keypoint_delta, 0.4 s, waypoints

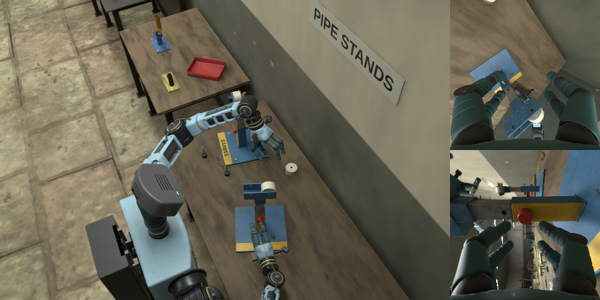R 0 1492 817, -24 1 97, 0 100 -1, 41, tips 18 -29 131, 19 28 131, -19 29 131, -19 -28 131. L 72 1294 1030, 37 86 -35, 78 -49 -39, 67, tips 18 42 131, 19 -42 131, -19 -42 131, -19 42 131. Base. Camera 2375, -6 77 63, 100 8 0

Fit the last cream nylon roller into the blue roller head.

R502501500497502498496493500t500500500i500500500m500500500r500500500 L497601552531480525599470587t500500500i500500500m500500500r500500500 B500500500
